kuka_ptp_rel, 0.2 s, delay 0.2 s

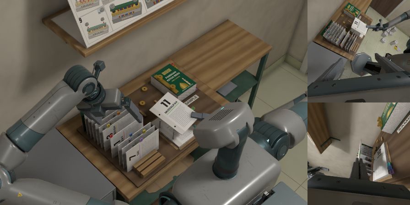R joints -15 87 -42 129 67 45 -117, 439 -309 125, 76 64 6, 14 -8 -99, 2. L joints 108 42 -65 121 125 -86 41, 416 85 419, -4 -45 -89, -74 -59 33, 128. Torso joints 732. Base. Camera -319 632 1512, 49 -46 -74, -65 -76 5

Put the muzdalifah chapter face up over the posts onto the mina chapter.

R: PTP_REL {A1 0.05, A2 -0.85, A3 -0.13, A4 -0.73, A5 -0.71, A6 -0.30, A7 0.29}
R: GRIP(0.5)
